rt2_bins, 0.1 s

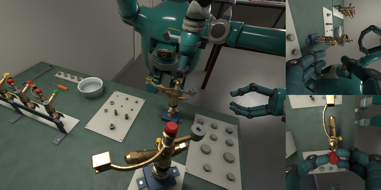R 446 143 252, -1 0 -100, -100 3 1, 10, tips 0 -15 129, 12 12 130, -12 12 131. L 450 332 200, -3 -94 -34, -9 -34 94, 30, tips 0 24 145, 12 -23 146, -12 -23 146. Base. Camera 881 174 537, -67 -27 -69, -39 92 2

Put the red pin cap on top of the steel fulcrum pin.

0 128 127 124 127 133 128 255 128 128 128 128 128 128 128 128 128 128 128 128 128 128 128 193 128 128 128 128 128 128 128 128 128 128 128 128
